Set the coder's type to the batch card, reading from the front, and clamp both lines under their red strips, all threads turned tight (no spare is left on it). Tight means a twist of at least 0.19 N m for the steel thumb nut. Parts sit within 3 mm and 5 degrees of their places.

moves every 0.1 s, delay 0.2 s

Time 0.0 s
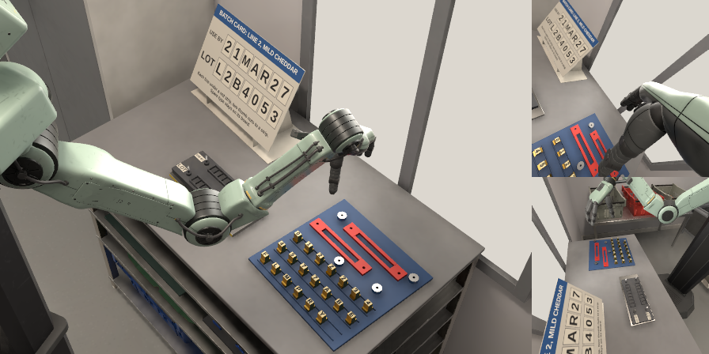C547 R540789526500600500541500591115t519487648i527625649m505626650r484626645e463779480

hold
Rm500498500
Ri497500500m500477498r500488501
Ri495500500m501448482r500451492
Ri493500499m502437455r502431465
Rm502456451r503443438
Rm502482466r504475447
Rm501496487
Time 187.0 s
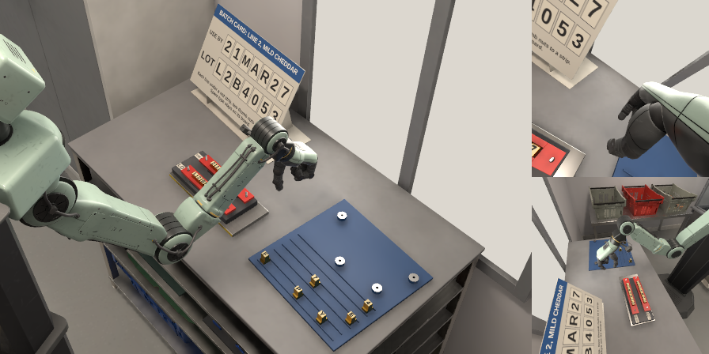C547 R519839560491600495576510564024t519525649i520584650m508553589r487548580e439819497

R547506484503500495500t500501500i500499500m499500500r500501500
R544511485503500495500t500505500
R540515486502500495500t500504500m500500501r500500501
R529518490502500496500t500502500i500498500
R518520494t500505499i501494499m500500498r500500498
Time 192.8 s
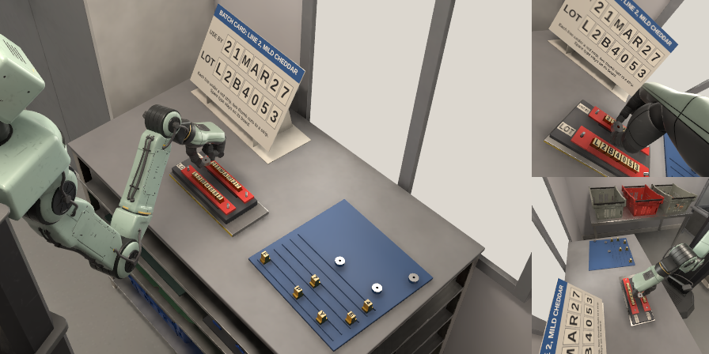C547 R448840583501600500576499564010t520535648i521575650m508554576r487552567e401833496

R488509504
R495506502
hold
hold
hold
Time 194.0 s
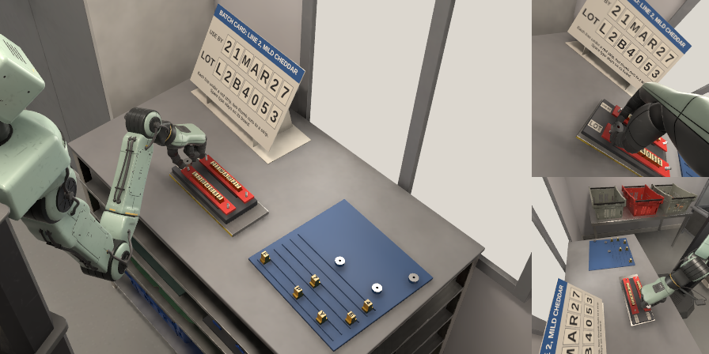C547 R440845586500600500576500565010t520535648i521575650m508554576r487552567e398834494

R500506500
R500506500
R500505500
R500504500
R500502500
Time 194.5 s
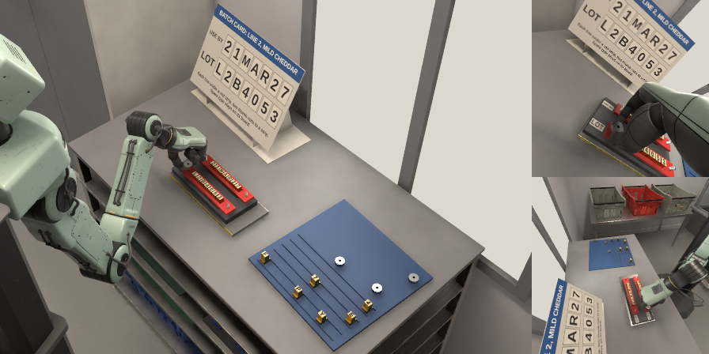C547 R440849586500600500576500565010t520535648i521575650m508554576r487552567e398835492

R500501500
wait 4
Rt501505499i501495499
Rt500499500i500499500
Ri500501500
hold
Rt500499500i500501500
Ri500501500
Rt500497500i499503500
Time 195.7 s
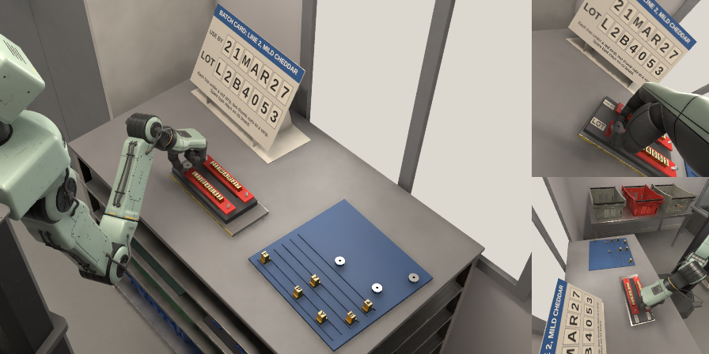C547 R440849586500600500576500565014t519533649i521577650m508554576r487552567e398835492

hold
Rt500499500m500500502r500499503
Rt500501500m500501505r500497507
R497500503m500499508r500497508
R491499509m500499504r500498507
R486499508m499499507r500500505
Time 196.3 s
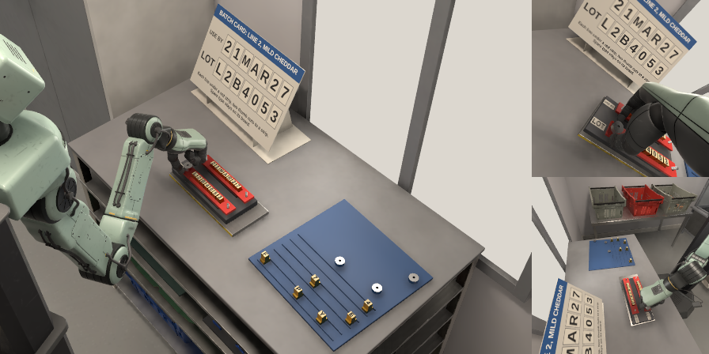C547 R439850587500600500576500565016t519532649i520580651m508554581r487549574e398835492

R483499499m499498505
R490500492r500500502
R502500491m500500503
R511500491m500501502
R514501489
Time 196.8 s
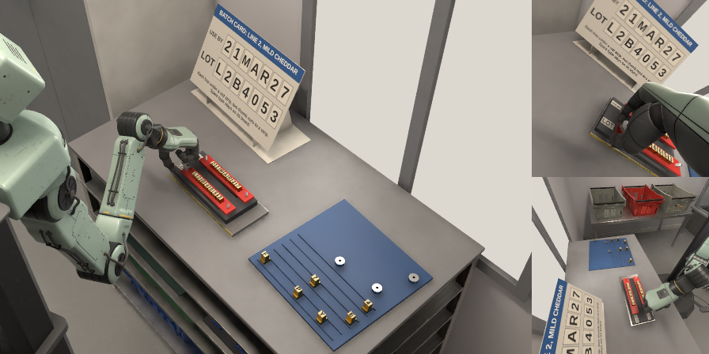C547 R434849587500600500576500565015t519532649i520581651m508551588r487548579e396835491

R514501486i499497499
R510500485i500494498
R511499493i500493498
R515500507
R512501515i500499500
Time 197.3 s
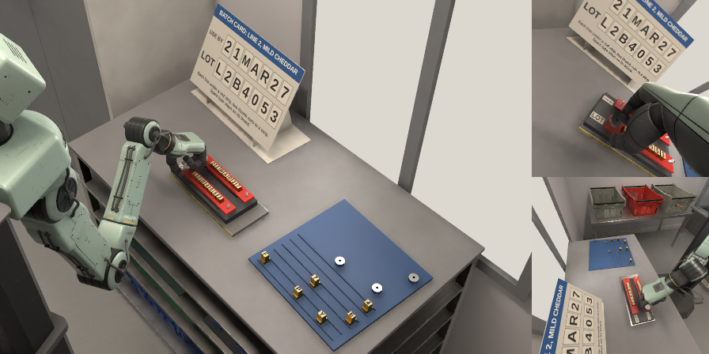C547 R441849581500600500576500565015t519532649i520580650m508552590r487548579e397836488

R502500513i500501501
R493499511
R490499513t502502500i500501500
R491500515t504504500
R493500516t506506500
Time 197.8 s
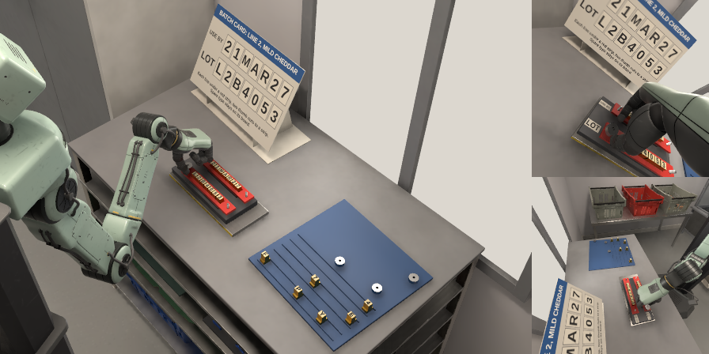C547 R442849587500600499576500565019t515528649i521580650m508552590r487548579e399834494

R489500507t506509499
R480500490t504509498
R482500481t500502499
R498499485t498498500
R510500490
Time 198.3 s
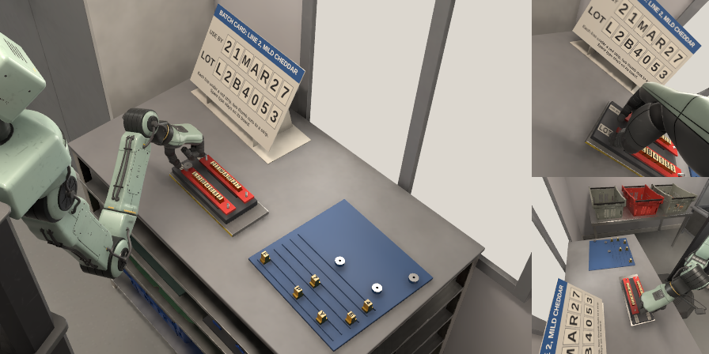C547 R434849589500600500576500565012t522535648i521580650m508552590r487548579e396835492

R515501489i499499500
R514501486
R510500485i499495499
R511500493i499493499
R515501507i500494499
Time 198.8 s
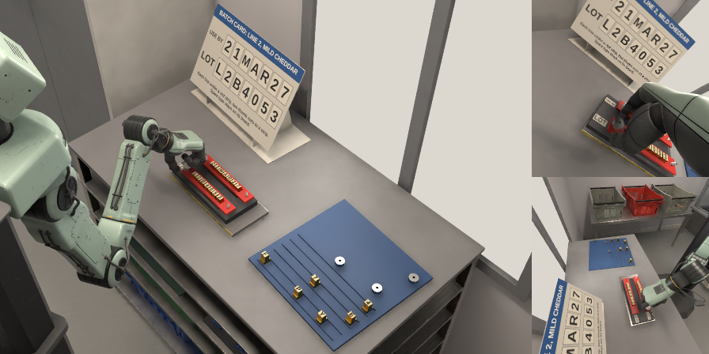C547 R439849582500600500576500565016t520533648i520583650m508552590r487548579e397836488

R512501515i500499500
R502500514i500501500
R493499511
R490499513i500501500
R491500515
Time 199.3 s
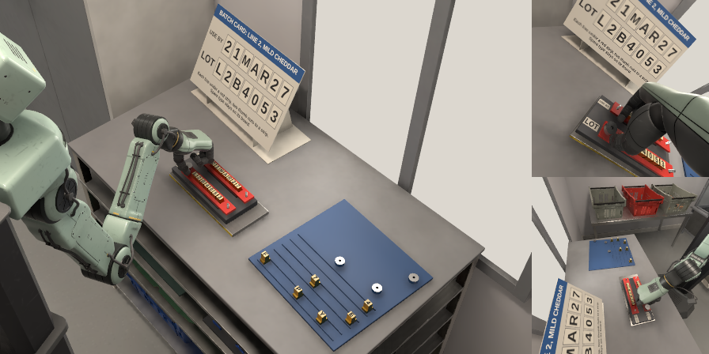C547 R443849586500600499576500565017t517530649i520579650m508552590r487548579e399834493

R493500516t506506500
R489500507t505509499
R480499490t503509499
R482500481t500502499
R498500485t499499500
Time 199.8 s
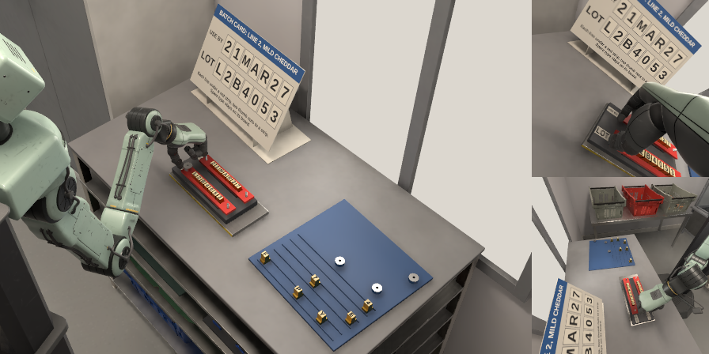C547 R437850591500600500576500565014t521533649i521580650m508552590r487548579e397834494

R509500490t498497500
R514501489
R515501486
R511500485i499495499
R511500493i499493499
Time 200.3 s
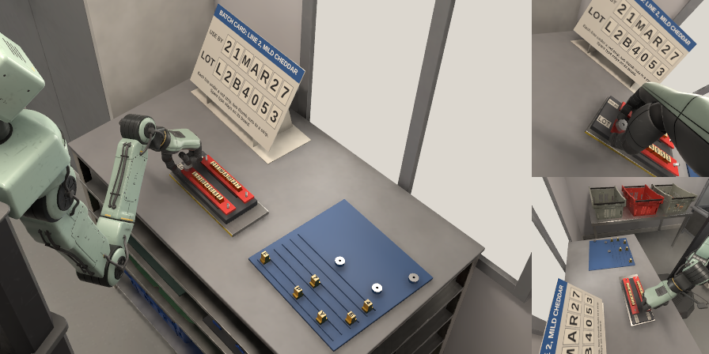C547 R438849585500600500576500565017t519532648i521585651m508552590r487548579e397836489

R515500507
R512501515i500499500
R502500514i500501500
R493499511
R490499512t502502500
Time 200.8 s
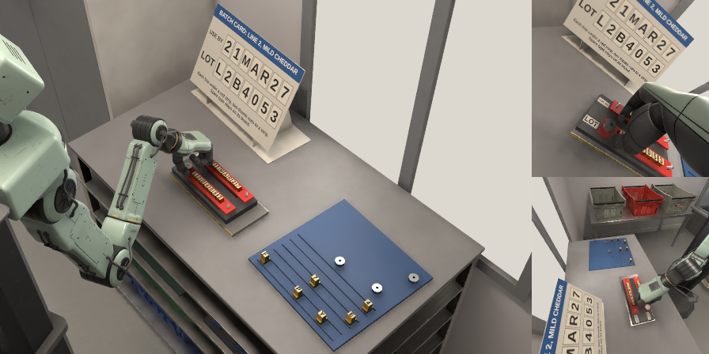C547 R444850585500600499576500565015t519531648i520579650m508552590r487548579e399835492

R490500515t505504500
R493500517t506506500
R490500507t506508500
R481500489t504508499
R482500480t500502499
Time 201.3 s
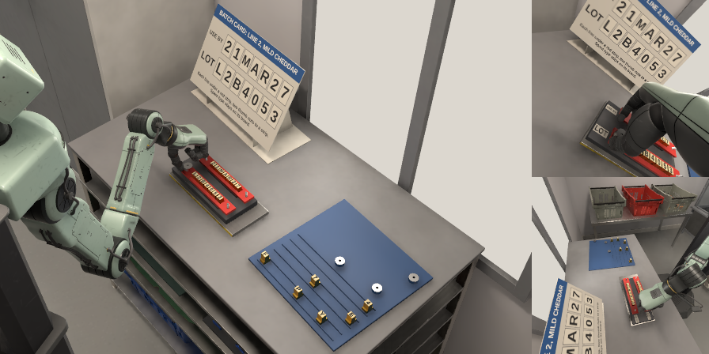C547 R438849592500600500576500565015t521531649i520580650m508552590r487548579e398833496

R497499485t498499500
R509500490
R515501489
R515501486t499499500
R511500485i499495499
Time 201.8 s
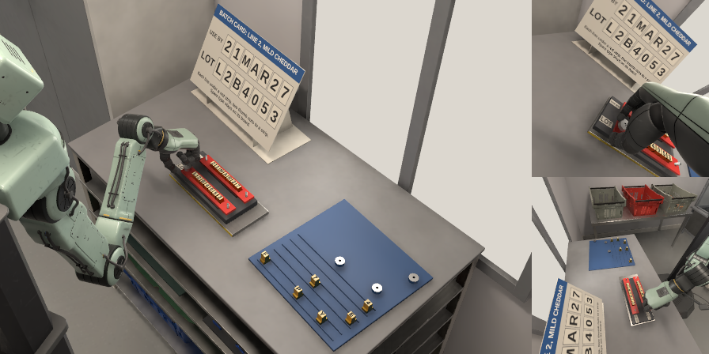C547 R437849585500600500576500565017t520533649i521585651m508552590r487548579e396836490

R506500489i499494499
R502500496i500495499
Ri500499500
hold
Ri500501500
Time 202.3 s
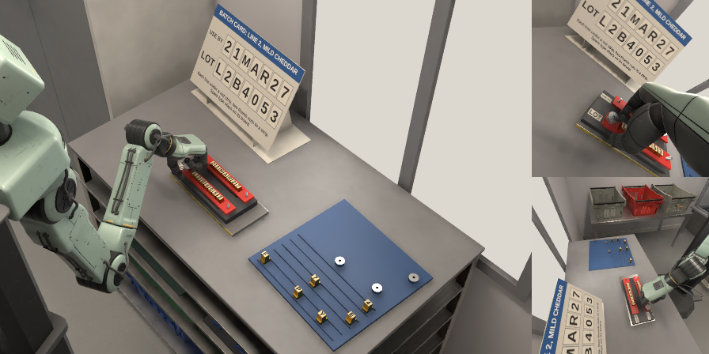C547 R440849581500600500576500565015t519532649i520579650m508552590r487548579e397836488

R504500504
R512501511
R512501515
R502499513
R493499511
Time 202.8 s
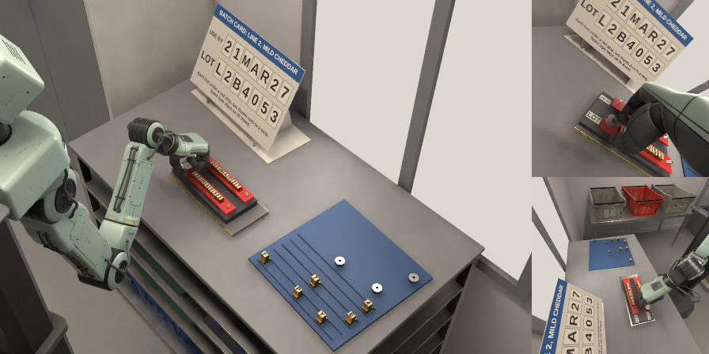C547 R444850585500600500576500565015t519532649i520580650m508552590r487548579e399835491

R490499513
R490500515t505504500
R493500516
R490500507t506509499
R480499490t503508499
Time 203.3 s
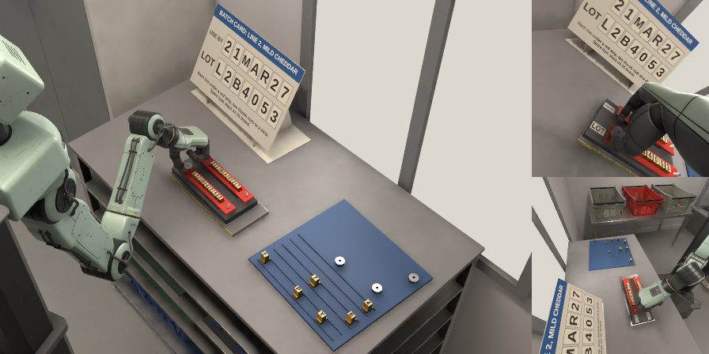C547 R439850591500600499576500565020t519527649i520580650m508552590r487548579e398834496

R482500481t500503499
R497499485t498499500
R509500490t498498500
R515501489i499499500
R515501486
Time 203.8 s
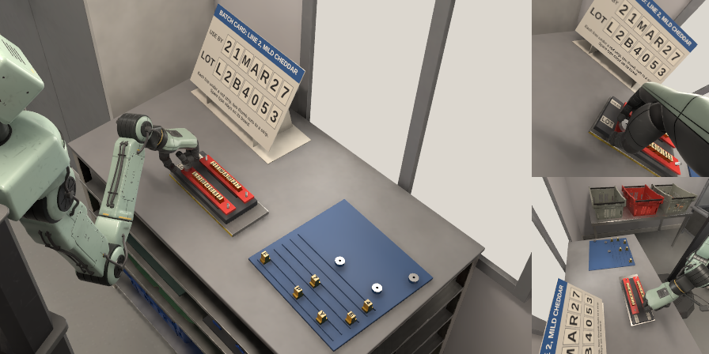C547 R435849586500600501576499565015t520533648i521582650m508552590r487548579e396835491

R511500485t500499500i499495499
R511500493i500494499
R514501507i500495499
R512501515i500499500
R502500514i500501500
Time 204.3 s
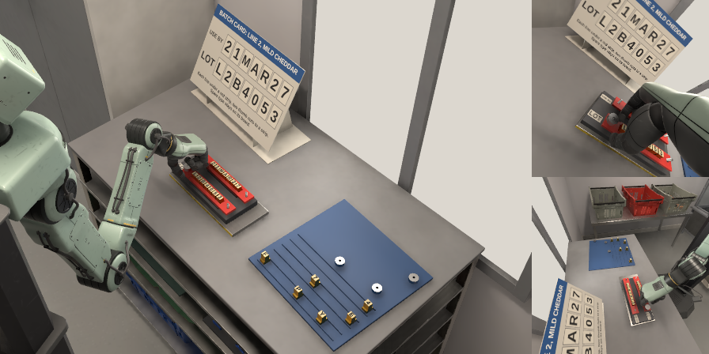C547 R441850582500600500576500565015t520532648i520580650m508552590r487548579e398836490

R493499511
R490499512
R490500515t504504500
R493500517t506506500
R490500507t505509499
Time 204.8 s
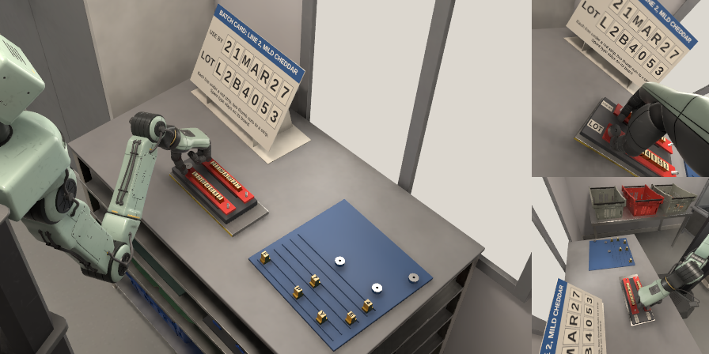C547 R441850589500600500576500565021t516526649i520580650m508552590r487548579e398834495

R481499489t503508499
R482500480t500502500
R497499485t499498500
R509500490t498498500
R514501490
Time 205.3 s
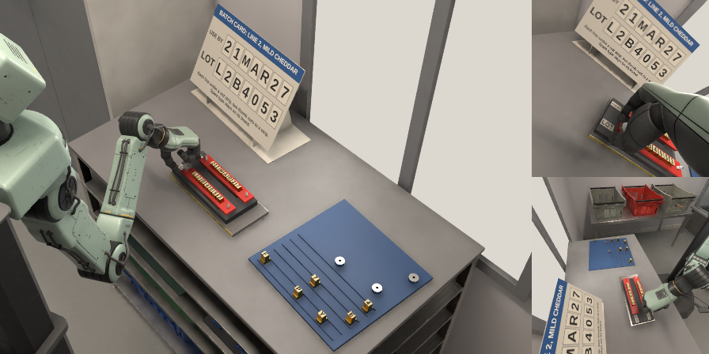C547 R434849587500600501576499565014t521534649i521582650m508552590r487548579e396835491

R514501486t499499500i499497500
R511500485i499494499
R511500493i499493499
R515501507i500494499
R513501515i500499500
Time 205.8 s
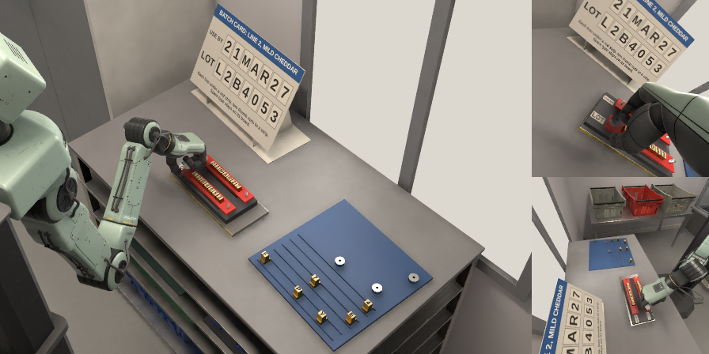C547 R440849581500600500576500565015t520532648i520581650m508552590r487548579e397836488

R502500514i500501500
R493499511
R489499512t502502500
R490500515t504504500
R493500516t506506500
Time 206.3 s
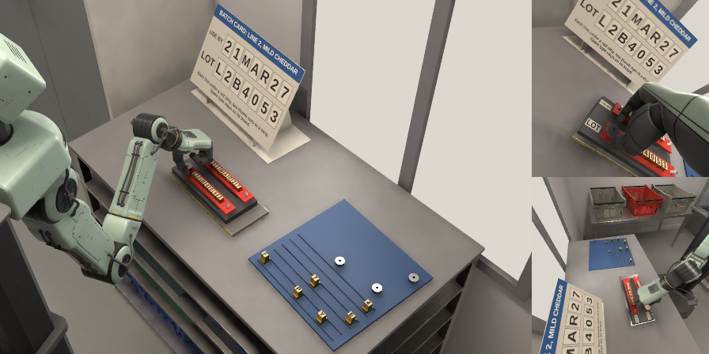C547 R441850588500600500576500565020t515527649i521580650m508552590r487548579e399834494

R490500507t506509499
R481499489
R482500481t500502499
R497499485t498498500
R509500490
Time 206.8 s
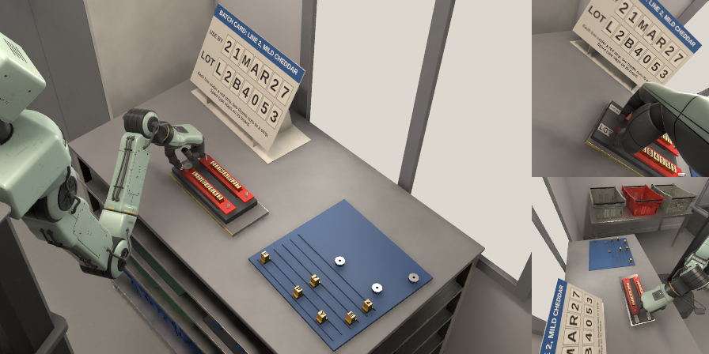C547 R434850588500600500576500565012t522535648i521580650m508552590r487548579e396835492

R515501489
R515501486i498498500
R511500485i499495499
R511500493i499494499
R514501508i500496499
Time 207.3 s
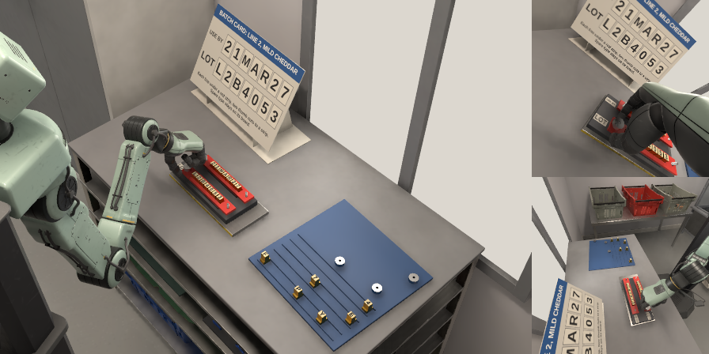C547 R439850583500600500576500565017t520532648i520584651m508552590r487548579e397836488

R512501515i500499500
R502500513
R493499510i500501500
R490499513
R491500516t504503500
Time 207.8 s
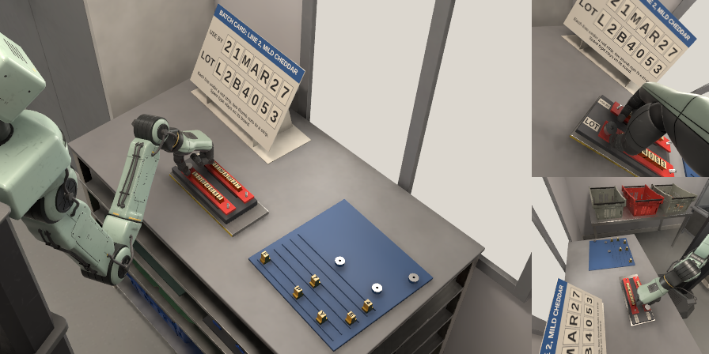C547 R443850586500600499576500565017t517530649i520580650m508552590r487548579e399835493

R493500517t506506500
R493500509t505509499
R491500495t503509499
R491500488t500502499
Rt499499500
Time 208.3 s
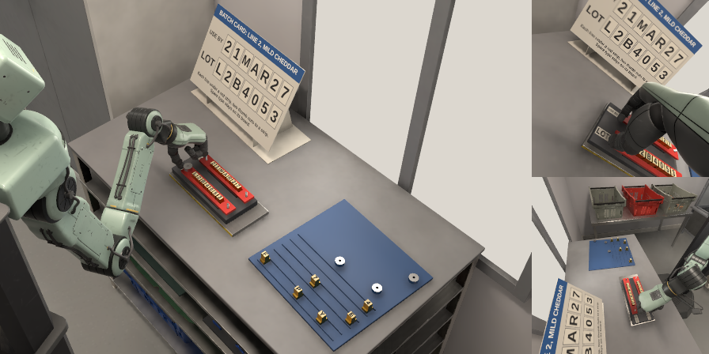C547 R438850591500600500576500565013t521534648i520580650m508552590r487548579e398834495

Rt498497500
hold
hold
R500493499t500497500i500502500
R501487498
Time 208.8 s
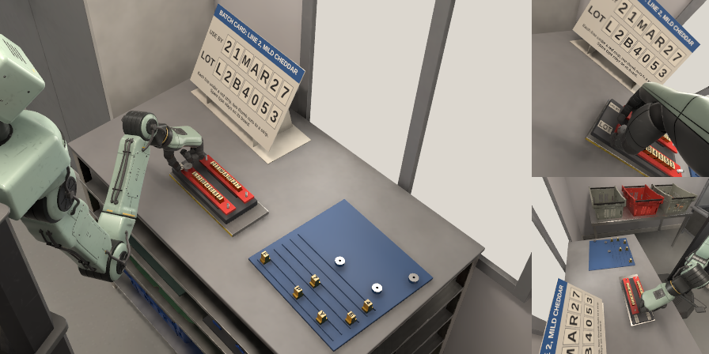C547 R437850590500600500576500565015t520532648i520580650m508552590r487548579e397834494

R507482495i499502500
R515480490
R526482482
R536487474
R541492470
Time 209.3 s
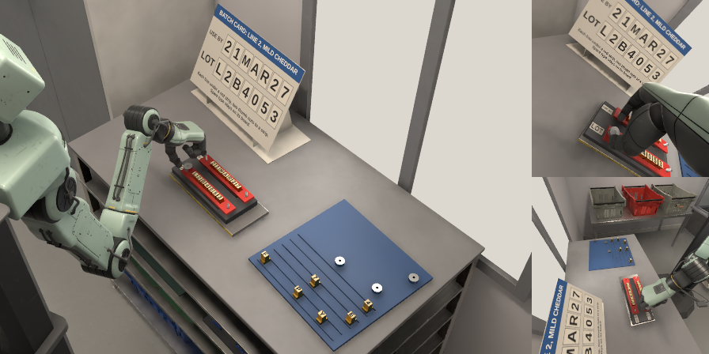C547 R443841585500600500576500565019t520529648i520582650m508552590r487548579e400834495

R542495470
R542498471
R542499471
R542500470
R542500469
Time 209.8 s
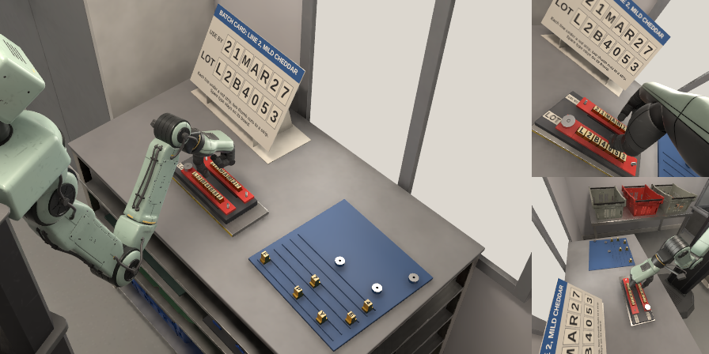C547 R464838570500600500576500565019t520529648i520582650m508552590r487548579e407834490

R542500470
R542500470
R542500470
R542500470
R542500470
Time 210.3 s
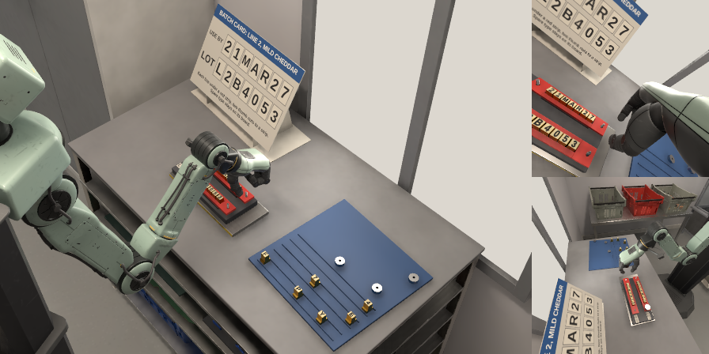C547 R487838553500600500576500565019t520529648i520582650m508552590r487548579e416833485

R542499470
R542500470
R542500470
R542501470
R542501470
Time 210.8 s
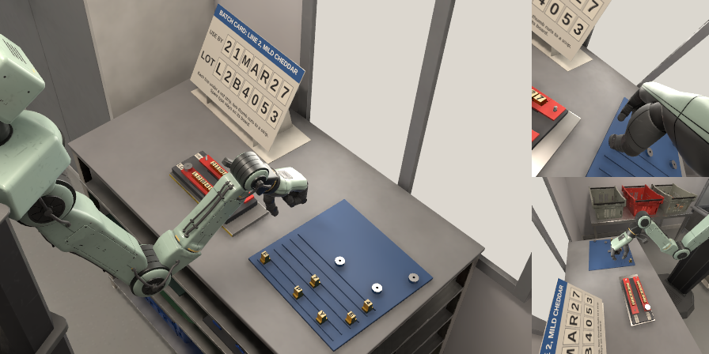C547 R510839536499600500576500565019t520529648i520582650m508552590r487548579e429830481

R541504470
R541507471
R538512473
R533516476
R524519482
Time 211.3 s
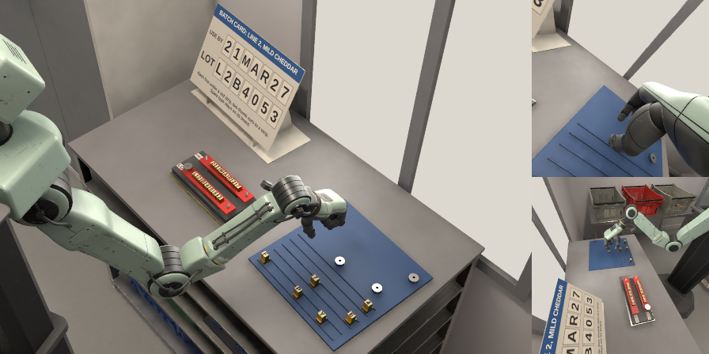C547 R533841519499600500576500565019t520529648i520582650m508552590r487548579e442824476

R515520489
R507516496
R501511499
hold
R500501500
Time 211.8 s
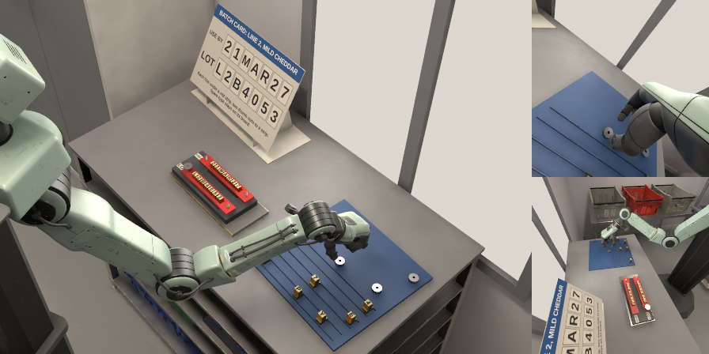C547 R543851512500600500576500565019t520529648i520582650m508552590r487548579e444823474

hold
hold
hold
R499506500
R499512500
R500516500
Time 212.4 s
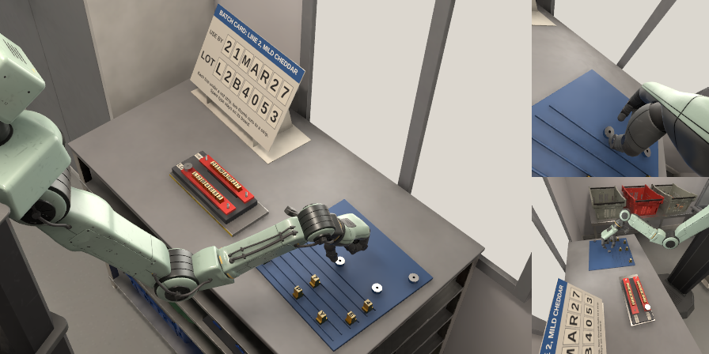C547 R543852512500600500576500565019t520529648i520582650m508552590r487548579e443823474

R500518500
R500516500
R500511500
hold
hold
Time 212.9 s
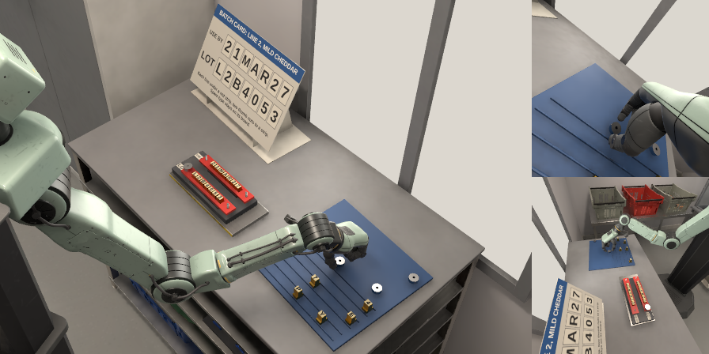C547 R543860512500600500576500565019t520529648i520582650m508552590r487548579e441824473

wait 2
Rt500503500i500498500
Rt500504500i501496500
Rt500504500
Rt500504500i500496500
Rt500503500i500496500
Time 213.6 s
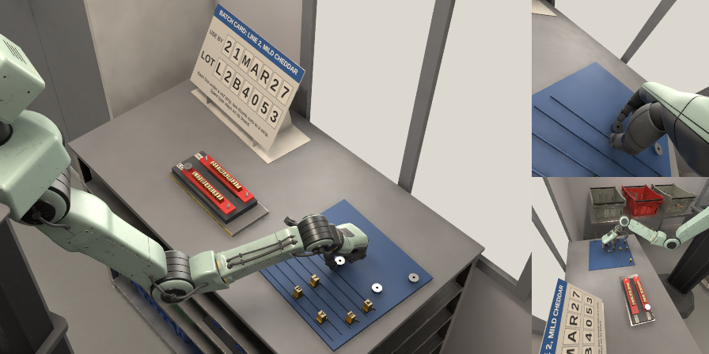C547 R543861512500600500576500565014t520533648i521579650m508552590r487548579e441824473

Rt500499500i500496500
R500501501i500496500
Ri500496500
Rt500499500i500498500
Rt500504499i500498499m500500499
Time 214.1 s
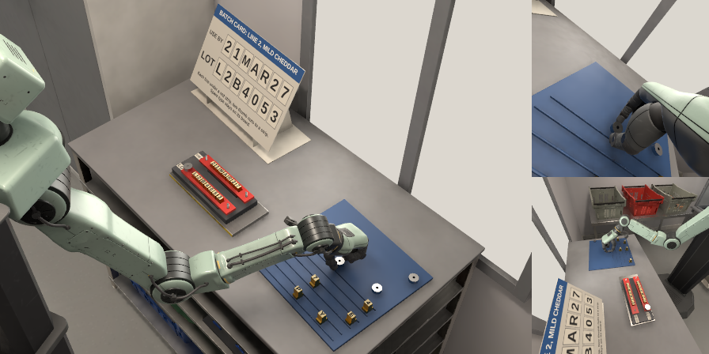C547 R543861512500600500576500565012t519532648i521574650m508552590r487548579e441824473

Rt501508499i501494498m500500497r500501497
Rt501511498i501491497m500500496r500500496
R500497500i501492498m500500496
R501490500t501511498i501492498m500500496r500500497
R500479501m500500496r500500497
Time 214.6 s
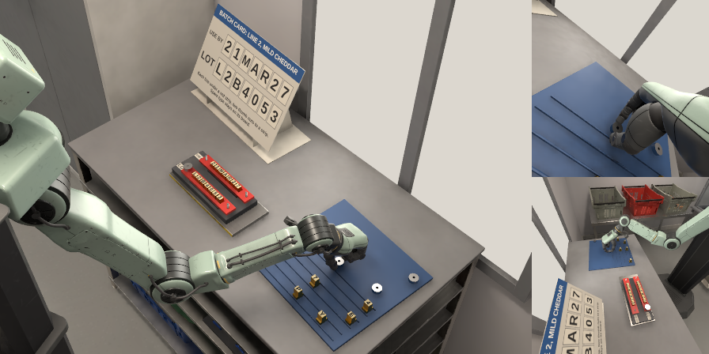C547 R543860512500600500576500565010t520534648i521573650m508552586r487548576e441824473

R497467503t501509498m500500496r500500497
R489461510m500500496r500501497
R479464519m500500496r500501497
R470472528
R463481533m500501497r500501497
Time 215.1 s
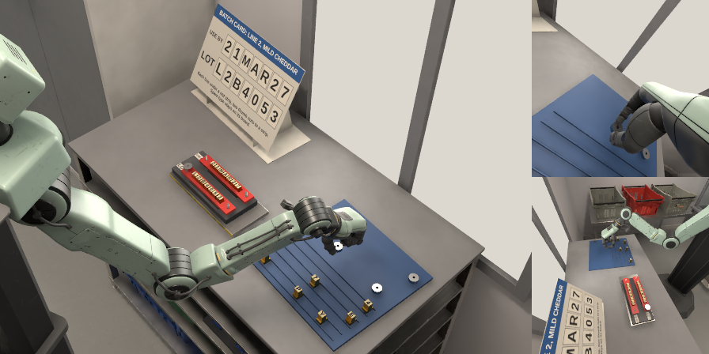C547 R538844516501600500576499565009t520535648i521573650m508553579r487549571e442823476

R460489535
R459495537
R459498538r500501499
R460500537
R460500537
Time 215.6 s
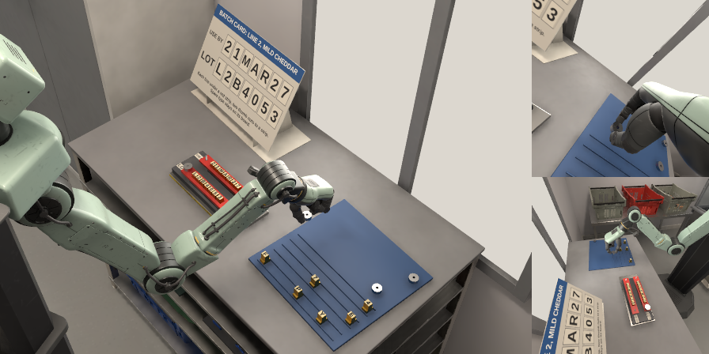C547 R517838536501600500576500564010t520535649i521573650m508554576r487551568e432828483

R460501536
R460500536
R460500536
R460500537
R460500536
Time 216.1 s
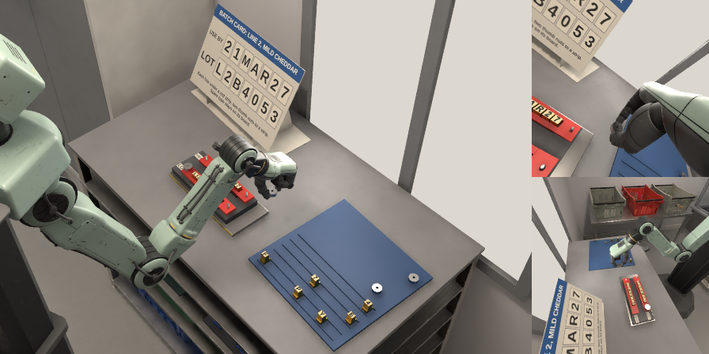C547 R495838556501600500576500564010t520535649i521573650m508554576r487551568e421831489

R460500536
R460500536
R460500537
R460501537
R461503535
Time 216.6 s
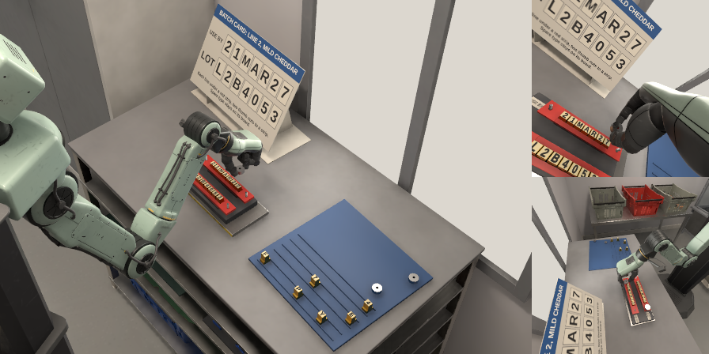C547 R473838577501600500576500564010t520535649i521573650m508554576r487551568e413831497

R463504534
R467506530
R474508524
R482509516
R490508508
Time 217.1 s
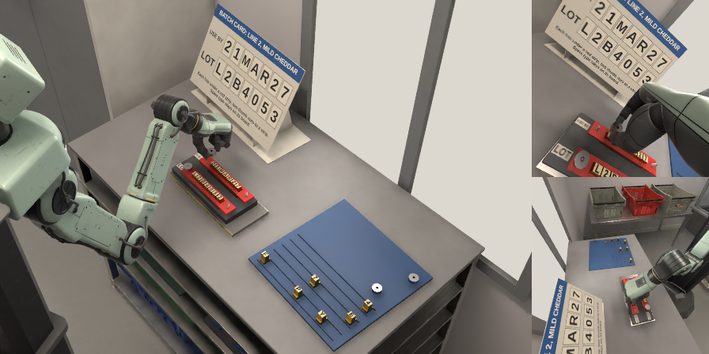C547 R454841594501600499576500564010t520535649i521573650m508554576r487551567e406829504

R497506503
hold
hold
hold
hold
hold
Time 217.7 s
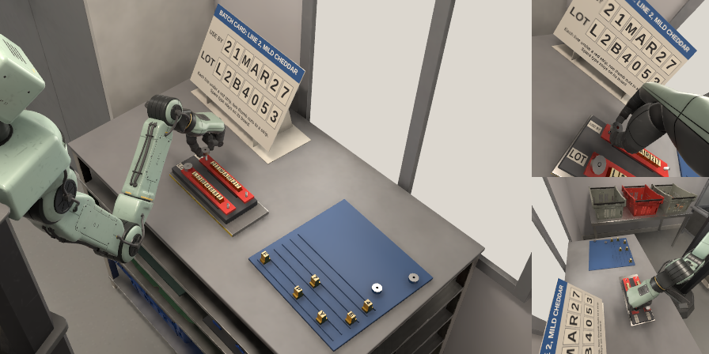C547 R452844597500600500576500565010t520535649i521573650m508554576r487551567e405829504

R500503500
R501505500
R501506500
R500505500
R500505500
R500505500t500509498m500500499
R500506500
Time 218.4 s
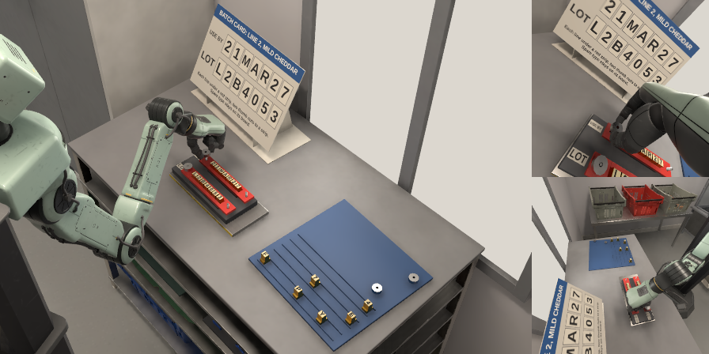C547 R452846597500600500576500565010t520535649i521573650m508554576r487551567e404830503

R500505500
R500504500
R500502500
R500501500
hold
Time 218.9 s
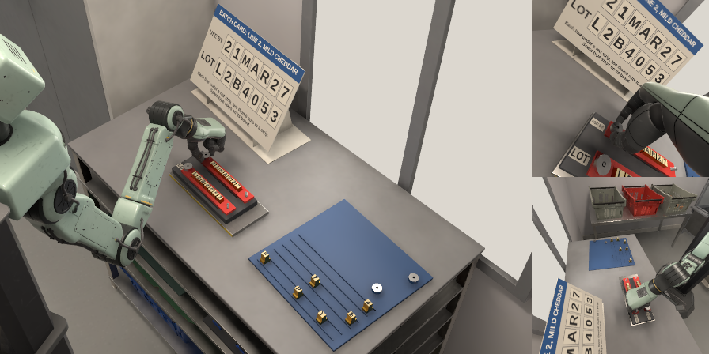C547 R452849597500600500576500565010t520535649i521573650m508554575r487551567e404830502

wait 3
Rt500504499i501495499
Rt500499500i500499500
Ri500501500
hold
Rt500499500i500501500
Ri500501500
Rt500497500i499503500
hold
Rt500499500i499503500m500499503r500499503
Rt500501500i500502500m500499505r500498507
